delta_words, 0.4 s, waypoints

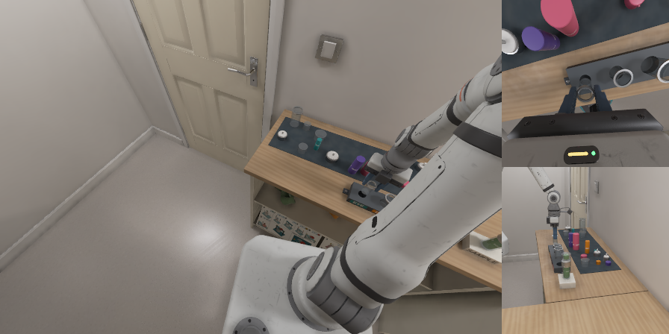R 420 611 342, 0 100 0, 79 0 -61, 33. Base. Camera 1569, 0 83 56, 100 0 0

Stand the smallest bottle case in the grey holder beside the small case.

R left 1 down 19 close 6 B500500500
